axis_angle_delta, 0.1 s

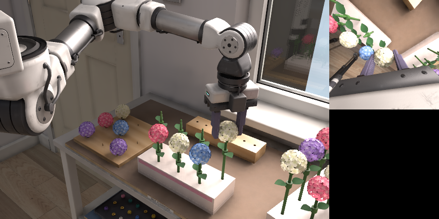R 659 -128 965, 0 1 -100, 92 -39 0, 49. Base. Camera 120 -595 1408, 53 70 -48, 80 -60 0

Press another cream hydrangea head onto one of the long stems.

position: 0.1 0.0 0.6; rotation: -0.17 0.96 0.21 0.1; gripper: 4.4
